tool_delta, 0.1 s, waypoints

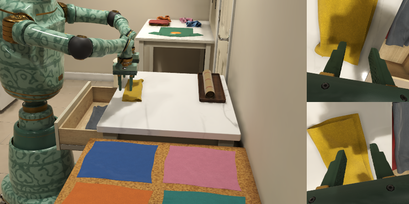R -123 582 1570, 0 100 0, -100 0 4, 39. L -120 581 1767, 1 100 1, -100 1 4, 38. Base. Camera 1461, 1 38 92, 100 -2 0

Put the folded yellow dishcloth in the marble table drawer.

R500500506499500500498 L501500506498500500500 B500500500
